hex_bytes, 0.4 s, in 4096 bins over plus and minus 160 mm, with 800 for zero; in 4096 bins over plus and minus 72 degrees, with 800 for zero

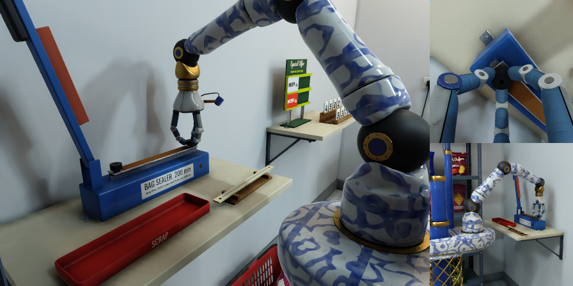R -77 235 821, 0 100 0, -37 0 -93, 21, tips 0 -17 145, 16 9 146, -16 10 146. Base. Camera 1194, 0 29 96, 100 1 0

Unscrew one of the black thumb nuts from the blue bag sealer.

8008008008017FC376F5A8008008008008008007FA7ED7FB800800800
